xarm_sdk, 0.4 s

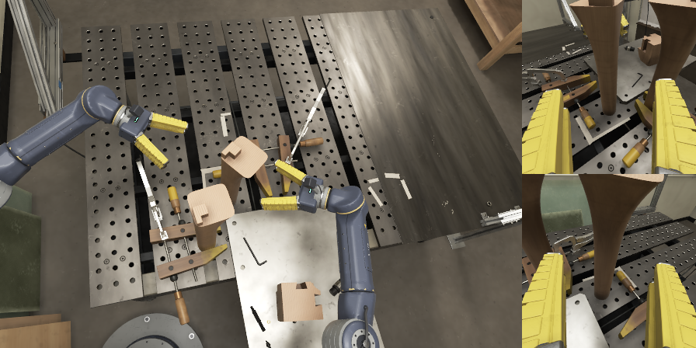R 732 -161 279, -3 95 -31, 100 3 0, 104. L 715 127 301, 2 -95 -30, -100 -5 7, 105. Camera 343 -154 1198, 41 3 -91, 37 -92 14
right.set_servo_cartesian([731.7, -160.6, 278.8, -179.6, -71.8, 91.6])
right.set_gripper_position(801)
left.set_servo_cartesian([714.7, 126.7, 301.2, 166.7, -71.9, -74.6])
left.set_gripper_position(808)

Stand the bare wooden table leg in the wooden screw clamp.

right.set_servo_cartesian([731.3, -157.1, 278.7, -179.4, -72.2, 90.9])
right.set_gripper_position(800)
left.set_servo_cartesian([713.9, 130.9, 302.2, 166.4, -72.0, -74.2])
left.set_gripper_position(806)
